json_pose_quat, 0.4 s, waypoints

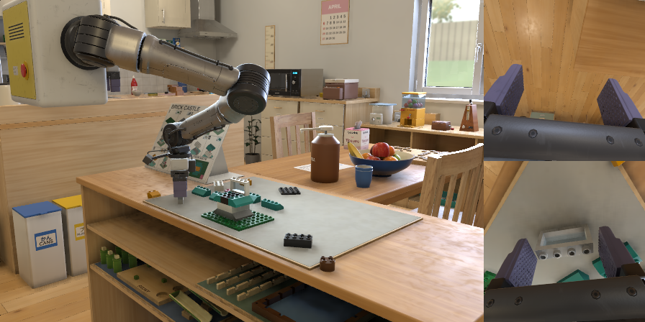R 308 -130 46, 0 0 -100, 54 84 0, 79. L 372 525 334, 0 0 -100, 0 -100 0, 94. Base. Camera -397 -1330 413, 61 77 -20, 78 -62 -1
{"right": {"position": [0.308, -0.130, 0.046], "rotation": [0.002, -0.280, -0.960, 0.001], "gripper": 0.079}, "left": {"position": [0.372, 0.525, 0.334], "rotation": [0.000, -1.000, 0.000, 0.000], "gripper": 0.094}, "base": [0.000, 0.000, 0.000]}

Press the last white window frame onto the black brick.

{"right": {"position": [0.307, -0.130, 0.032], "rotation": [0.003, -0.280, -0.960, -0.002], "gripper": 0.051}, "base": [0.000, 0.001, 0.000]}
